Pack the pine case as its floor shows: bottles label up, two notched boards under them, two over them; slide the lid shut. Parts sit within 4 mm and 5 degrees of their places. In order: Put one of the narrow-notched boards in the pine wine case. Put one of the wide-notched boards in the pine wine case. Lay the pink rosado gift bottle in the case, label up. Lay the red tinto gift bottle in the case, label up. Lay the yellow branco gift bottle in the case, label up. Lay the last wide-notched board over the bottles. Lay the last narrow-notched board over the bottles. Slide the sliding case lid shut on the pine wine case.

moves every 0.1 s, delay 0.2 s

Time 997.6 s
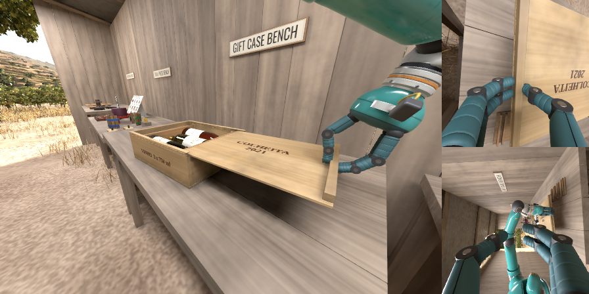C520 R609476240460500591501600500024t500479645i512520647m488520646e587506135 L555534321465593513427464558010t500518645i512491646m488491646e504459306 E546521

L472499522502500501500
L471499523
L469500524502500502500
L468500525
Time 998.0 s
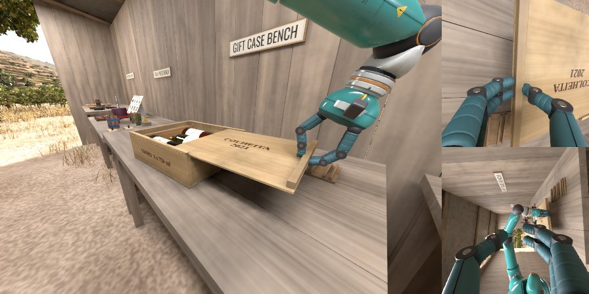C520 R609476240459500591501600500024t500479645i512520647m488520646e587506135 L545534330465592515427463557010t500518645i512491646m488491646e495454315 E546521

L467499526
L466499527
L466499527
L466499527
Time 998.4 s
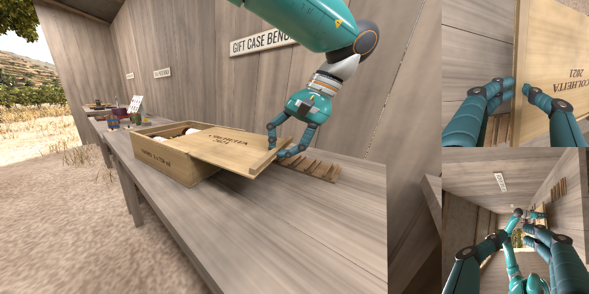C520 R609476240459500591501600500024t500479645i512520647m488520646e587506135 L531534341465592517427462557010t500518645i512491646m488491646e484451323 E546521

L466499527e472493510
L466499527e473494509
L468499526e474495507
L469499524e476497506
